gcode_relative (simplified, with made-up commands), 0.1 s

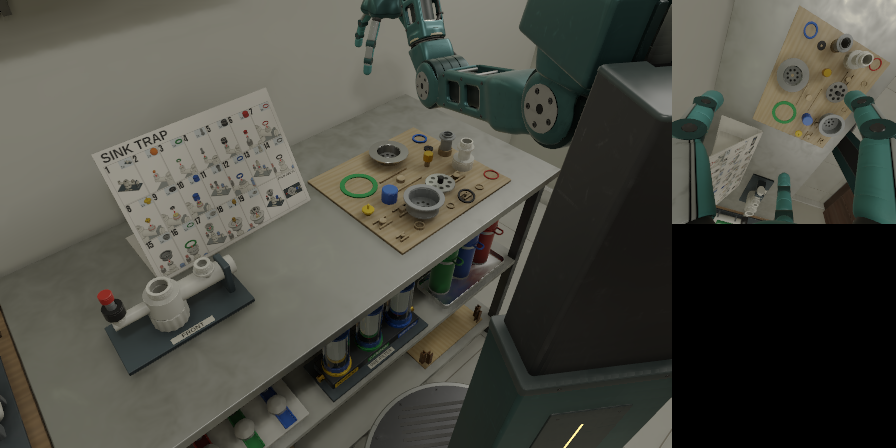R 645 136 328, 2 1 -100, -88 -48 -2, 148, tips 0 -84 152, 73 42 153, -73 42 153. Base. Camera -422 363 783, 73 -8 -68, -12 -99 -2

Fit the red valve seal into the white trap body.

G91 G1 X-0.3 Y0.6 Z-0.2 A0.0 B0.0 C0.0 S147.5
M100 (base) 0.0 0.0 -0.2
